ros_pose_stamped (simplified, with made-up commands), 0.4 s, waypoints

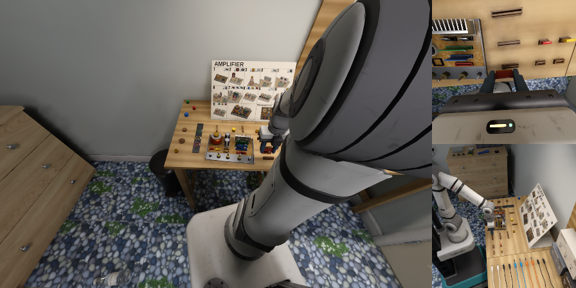R 310 -174 62, -1 0 -100, -28 -96 0, 39. Base. Head -14 50. Camera -2 131 552, 62 -15 -77, -24 -97 0
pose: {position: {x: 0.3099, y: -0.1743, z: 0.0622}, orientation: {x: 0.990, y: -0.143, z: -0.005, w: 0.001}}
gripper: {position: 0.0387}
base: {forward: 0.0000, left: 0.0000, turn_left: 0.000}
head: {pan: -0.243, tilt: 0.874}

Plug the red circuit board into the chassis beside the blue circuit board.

pose: {position: {x: 0.3445, y: -0.1021, z: 0.0627}, orientation: {x: 0.986, y: -0.167, z: -0.013, w: -0.003}}
gripper: {position: 0.0287}
base: {forward: 0.0001, left: 0.0000, turn_left: 0.000}
